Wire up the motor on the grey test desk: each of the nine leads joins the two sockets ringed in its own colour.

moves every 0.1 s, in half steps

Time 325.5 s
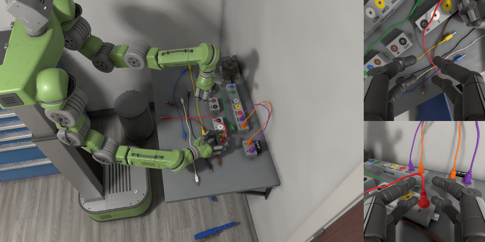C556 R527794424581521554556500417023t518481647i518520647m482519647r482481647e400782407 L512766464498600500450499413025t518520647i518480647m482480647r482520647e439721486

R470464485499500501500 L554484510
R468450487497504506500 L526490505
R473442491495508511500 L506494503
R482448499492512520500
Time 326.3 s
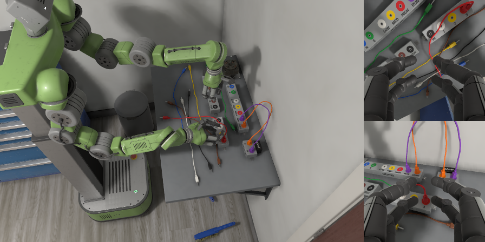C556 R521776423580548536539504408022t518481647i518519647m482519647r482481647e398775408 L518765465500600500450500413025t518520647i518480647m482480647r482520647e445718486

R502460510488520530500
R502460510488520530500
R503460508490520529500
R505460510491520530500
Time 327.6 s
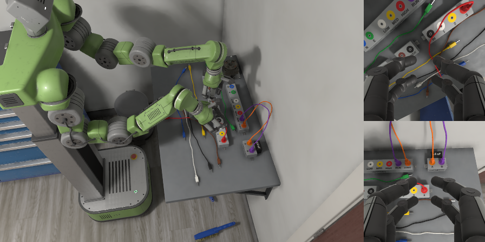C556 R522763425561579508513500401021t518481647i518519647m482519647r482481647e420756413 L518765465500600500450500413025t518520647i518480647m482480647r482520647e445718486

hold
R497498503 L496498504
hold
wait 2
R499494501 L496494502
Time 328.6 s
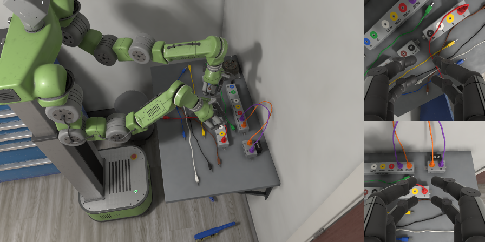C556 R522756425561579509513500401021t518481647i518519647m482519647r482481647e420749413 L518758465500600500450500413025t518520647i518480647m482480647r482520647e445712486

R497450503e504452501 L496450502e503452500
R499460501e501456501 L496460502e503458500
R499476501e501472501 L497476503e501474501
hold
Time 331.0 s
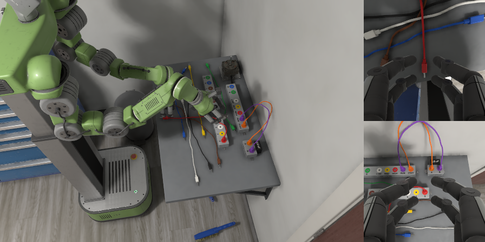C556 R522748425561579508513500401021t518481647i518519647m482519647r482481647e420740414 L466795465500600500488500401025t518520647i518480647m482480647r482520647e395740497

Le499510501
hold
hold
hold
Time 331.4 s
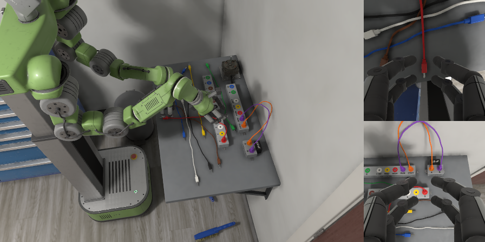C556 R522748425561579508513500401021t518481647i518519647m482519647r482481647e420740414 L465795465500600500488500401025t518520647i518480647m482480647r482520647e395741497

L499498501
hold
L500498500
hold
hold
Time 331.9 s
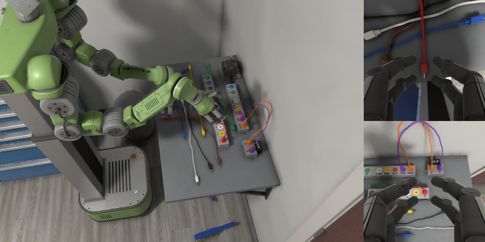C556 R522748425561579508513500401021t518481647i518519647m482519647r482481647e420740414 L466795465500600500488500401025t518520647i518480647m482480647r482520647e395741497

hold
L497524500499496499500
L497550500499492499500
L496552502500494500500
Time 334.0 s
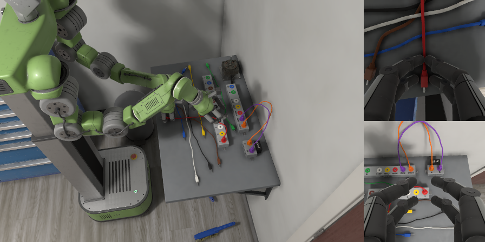C556 R522748425561579508513500401021t518481647i518519647m482519647r482481647e420740414 L466807465501600500492500400000t518507649i518492648m482483647r482517647e395746497

Lt500487493i500518491m500516494r500485494
Lt500478488i500530483m500527488r500473488
Lt500473484i500537476m500531483r500469483
L497500500r500471484
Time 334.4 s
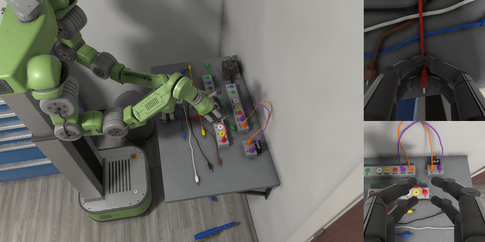C556 R522748425561579508513500401021t518481647i518519647m482519647r482481647e420740414 L466808465501600500492500400000t518505647i518495647m482489645r482511645e395746497

L497494500i500534477
L500482500
L503470500
L503466500
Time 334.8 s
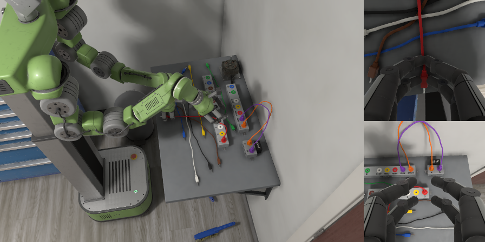C556 R522748425561579509513500401021t518481647i518519647m482519647r482481647e420740414 L466804465500600500492500400000t518505647i518495647m482489645r482511644e395744497

L503466500
L501474501
L500486500
L499496501
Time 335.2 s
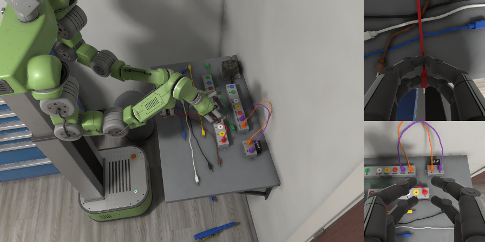C556 R522748425561579508513500401021t518481647i518519647m482519647r482481647e420740414 L467799465500600500492500400000t518505647i518495647m482489645r482511644e396742496

hold
hold
hold
L497488500500500497500
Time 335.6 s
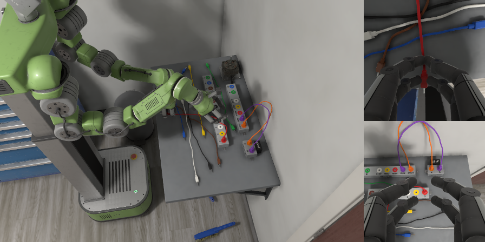C556 R522748425561579508513500401021t518481647i518519647m482519647r482481647e420740414 L467799465500600500492500400000t518505647i518495647m482489645r482511644e396742496

L503474500498498493500
L521454498499498483500
L542438496499500472500
L559434493499500466500
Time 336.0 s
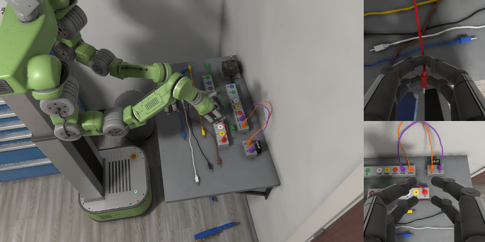C556 R522748425561579508513500401021t518481647i518519647m482519647r482481647e420740414 L474788464516599499492500400000t518505647i518495647m482489645r482511644e395741497

L568438492500498465500
L573442492500498462500
L575444491499498460500
L578448491499500460500
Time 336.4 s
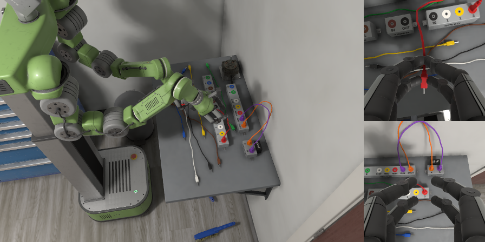C556 R522748425561579508513500401021t518481647i518519647m482519647r482481647e420740414 L491776462542591499494502400000t518504647i518495647m482489645r482511644e398741495

L578450491500500462500
L579456495500498462500
L581460496499498460500
L583466499499500460500
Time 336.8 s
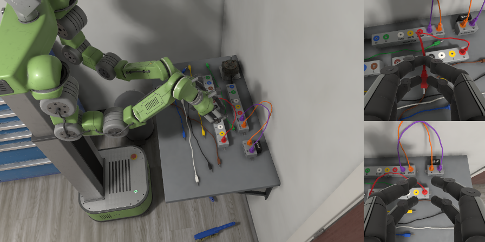C556 R522748425561579508513500401021t518481647i518519647m482519647r482481647e420740414 L510766461565576500496503400000t518504647i518495647m482489645r482511644e402743493

L585472500499500460500
L586480504499498460500
L587488507499498460500
L587498510499500460500
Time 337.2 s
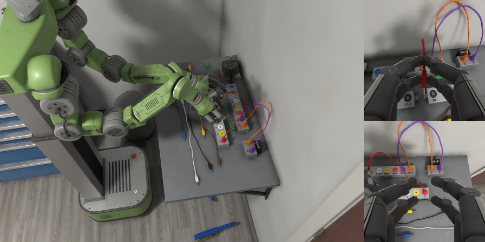C556 R522748425561579508513500401021t518481647i518519647m482519647r482481647e420740414 L530762462583555500498504400000t518504647i518495647m482489645r482511644e408746491

L585508514499500460500
L583524517499498460500
L577538515499498460500
L558556511499500463500
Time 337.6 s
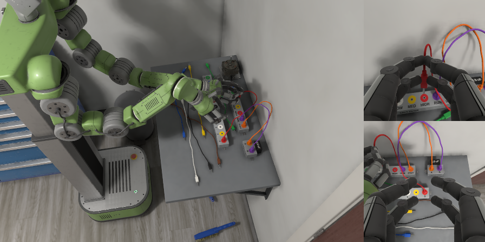C556 R522748425561579508513500401021t518481647i518519647m482519647r482481647e420740414 L548767465595530501500504400000t518504647i518495647m482489645r482511644e415750491

L538566509499500469500
L523570505499502477500
L510568501
L501558501
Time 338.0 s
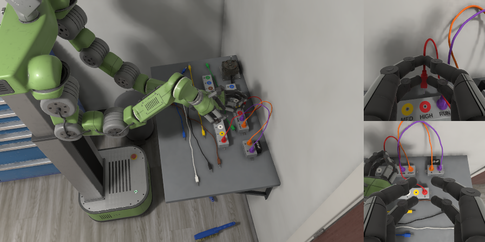C556 R522748425561579508513500401021t518481647i518519647m482519647r482481647e419740414 L553782465598517500500504400000t518504647i518495647m482489645r482511644e419756490

L499536501
L497516503
hold
hold
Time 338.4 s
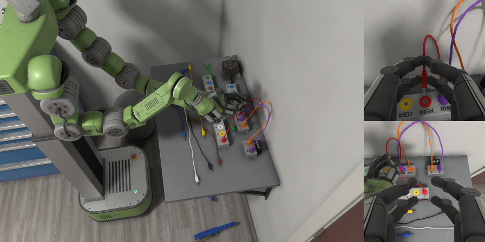C556 R522748425561579509513500401021t518481647i518519647m482519647r482481647e419740414 L553785465598517500500503400000t518504647i518495647m482489645r482511644e420757490

hold
hold
L496502502497500500500
L496502502494500500500
L496500502
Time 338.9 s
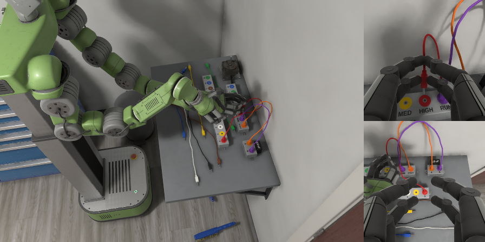C556 R522748425561579509513500401021t518481647i518519647m482519647r482481647e420740414 L553786465598518500500501400000t518504647i518495647m482489645r482511644e420758490

L496498502
hold
hold
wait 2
L496496502
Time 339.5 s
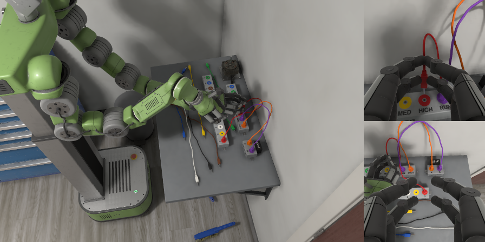C556 R522748425561579509513500401021t518481647i518519647m482519647r482481647e420740414 L553786465598518500500501400000t518504647i518495647m482489645r482511644e420758490

hold
hold
hold
R497496500
Re507502501 L497496503e499512501
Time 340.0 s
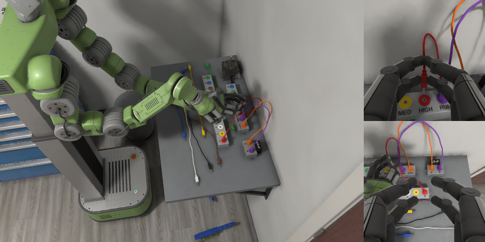C556 R522747425561579509514500401021t518481647i518519647m482519647r482481647e420740414 L553786465598518500500501400000t518504647i518495647m482489645r482511644e420759490

Re510508501 Le497524503
Re511512502 Le499530501
R497496503e514512502 Le499530501
Re514514502 Le499534501
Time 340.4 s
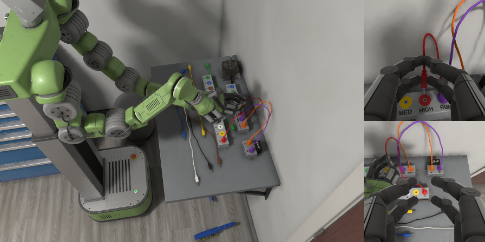C556 R522747425561579509513500401021t518481647i518519647m482519647r482481647e421742414 L553786465598518500500501400000t518504647i518495647m482489645r482511644e418765491

Re514514502 Le500534500
Re514514502 Le500532500
R497498500e514512502 L497498500e500528500
Re511510502 Le501522499
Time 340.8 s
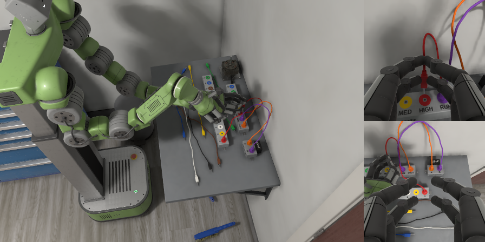C556 R522748425561579508513500401021t518481647i518519647m482519647r482481647e424746414 L553786465598518500500501400000t518504647i518495647m482489645r482511644e418772491

Re509506503 Le503514500
hold
R497500503
hold
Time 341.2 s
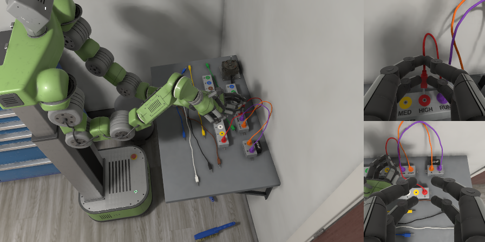C556 R522747425561579508513500401021t518481647i518519647m482519647r482481647e424746414 L553785465598518500500501400000t518504647i518495647m482489645r482511644e418774491

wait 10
R497498500
hold
hold
hold
hold
L496512502496500499500
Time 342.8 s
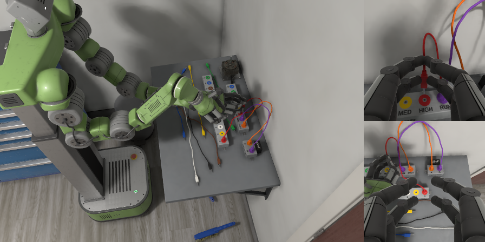C556 R522747425561579509513500401021t518481647i518519647m482519647r482481647e424747414 L553786465598517500500501400000t518504647i518495647m482489645r482511644e418774491

L496522502493500499500
L496522502494500500500
L496516502
L496514502
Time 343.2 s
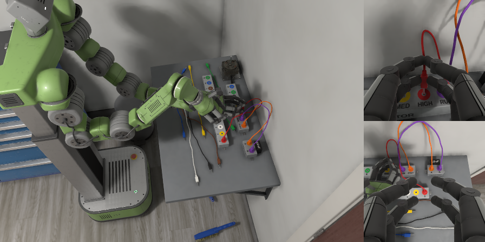C556 R522748425561579509513500401021t518481647i518519647m482519647r482481647e424747414 L552791465598517500500497400000t518504647i518495647m482489645r482511644e418775491

L496512502
L496508502
hold
L489506500
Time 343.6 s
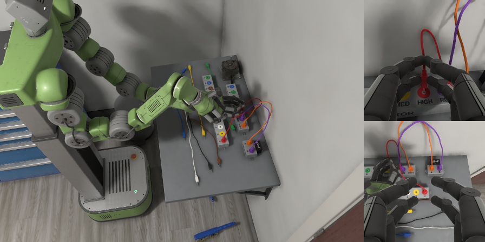C556 R522747425561579509513500401021t518481647i518519647m482519647r482481647e424747414 L552791465599517499500497400000t518504647i518495647m482489645r482511644e418775491

L483506501
L486506500
hold
hold
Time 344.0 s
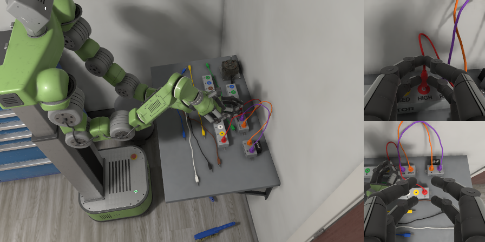C556 R522748425561579509514500401021t518481647i518519647m482519647r482481647e424747414 L550792465599517500500497400000t518504647i518495647m482489645r482511645e416776492

L494516500
L494528500
L494534500
L494538500
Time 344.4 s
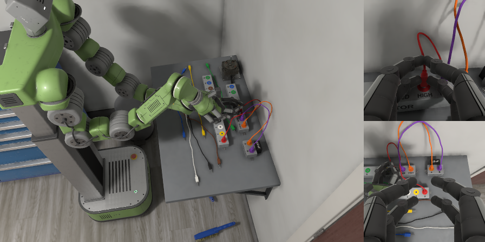C556 R522747425561579508513500401021t518481647i518519647m482519647r482481647e424747414 L550794465599516500500497400000t518504647i518495647m482489645r482511645e416776491

L493540502
L496534502
L497534503
hold
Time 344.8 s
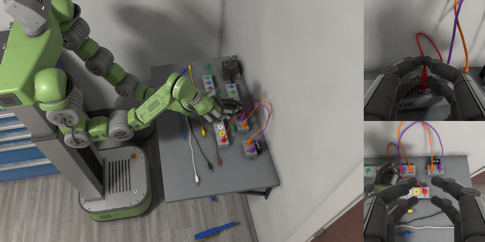C556 R521747425561579508514500401021t518481647i518519647m482519647r482481647e425747414 L550795465599515499500497400000t518504647i518495647m482489645r482511644e417776491

hold
L496514502
L496496502
L496494502
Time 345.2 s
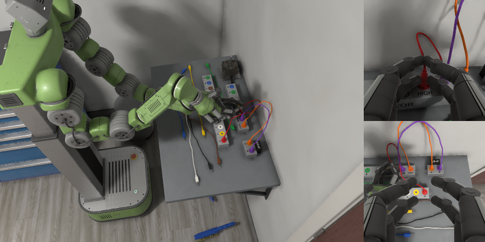C556 R522748425561579508513500401021t518481647i518519647m482519647r482481647e425747414 L550794465599517499500497400000t518504647i518495647m482489645r482511645e416776491

hold
hold
hold
hold
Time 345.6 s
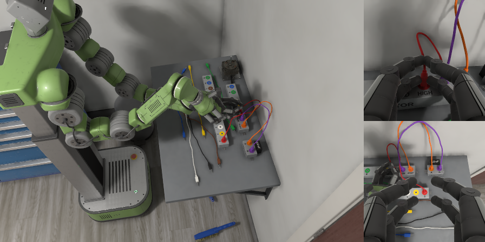C556 R522747425561579508513500401021t518481647i518519647m482519647r482481647e424747414 L550794465599517499500497400000t518504647i518495647m482489645r482511645e416776492

R499506499497494503500 L496498502
R498514496493486504500 L496500502t500485491i500524485m500521490r500479490
R500522492490476507500 Lt500501497i500504495m500506498r500494498
R500526489489470509500 Lt500512499i500489499m500494501r500506501
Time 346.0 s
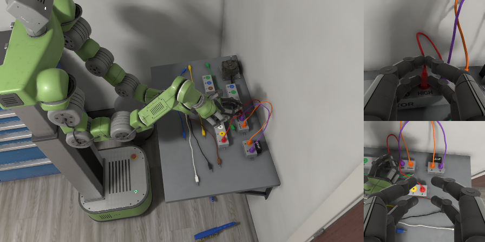C556 R522751424556582512527496404021t518481647i518519647m482519647r482481647e425746413 L550794465599517499500497400000t518507646i518495645m482488645r482512645e415776492

R500530489488468510500 Lt500512500i500486500m500493501r500507501
R501532490488466510500 L499498501t500510501i500485501m500493501r500507501
R501530490488466510500 L496494502i500493501m500496501r500504501
R500530489488468510500 L487490502i500498501m500499501r500501501
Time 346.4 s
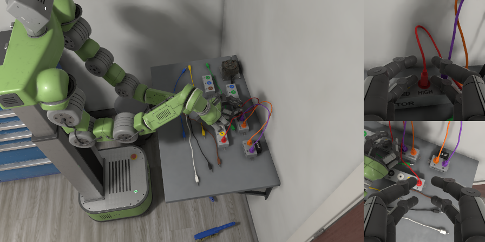C556 R523759421545588517550490414021t518481647i518519647m482519647r482481647e429745411 L549794465598518500500497400022t518518646i518481646m482481647r482519647e415777492

R498530487486468509500 L473480502
R498530490486466509500 L461470510t500502500i500499500m500499500r500501500
R498532490486466512500 L449460531499498504500
R498530490488468510500 L441454554499498510500
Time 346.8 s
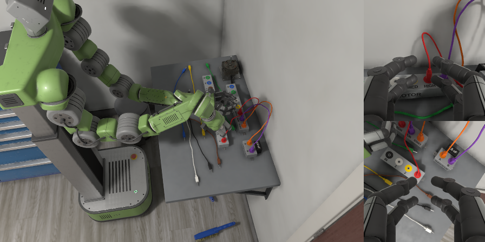C556 R523766419534592518571487431021t518481647i518519647m482519647r482481647e433744409 L540788470598520500501497400024t518520646i518480646m482481647r482520647e408781494

R498530490488468510500 L441454571499496518500m500499500
R498532490488468510500 L446456581499496524500
R498532490486468509500 L452458586499496527500
R498532490486468509500 L456462590499494530500
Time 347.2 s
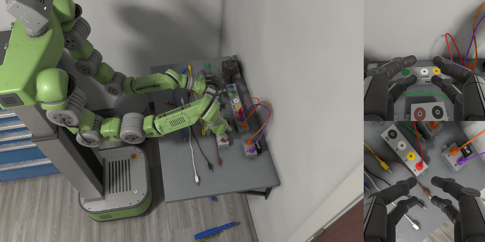C556 R523773416522596515587488452021t518481647i518519647m482519647r482481647e437743408 L529779487593537502504497400025t518520646i518480646m482480647r482520647e400782501

R497532489488468510500e524506501 L458464592499494530500e507492510
R497532489488468510500 L458464595498494528500
R497532489486466509500 L459466596498494528500
R495530490486466509500 L459466596499494530500
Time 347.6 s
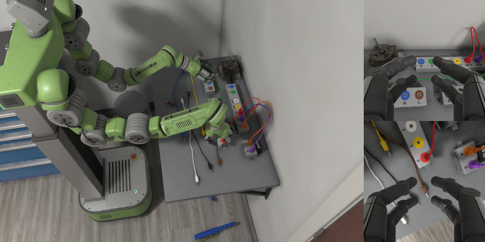C556 R522781413512599510597491476021t518481647i518519647m482519647r482481647e441744409 L520773506583556505507497400025t518520646i518480646m482480647r482520647e402780506

R495532490488468510500 L459466596499494530500
R495534490486468512500 L459466596499494530500
R495534490488468510500 L459468596499494530500
R495534490489470509500 L460468595498494528500
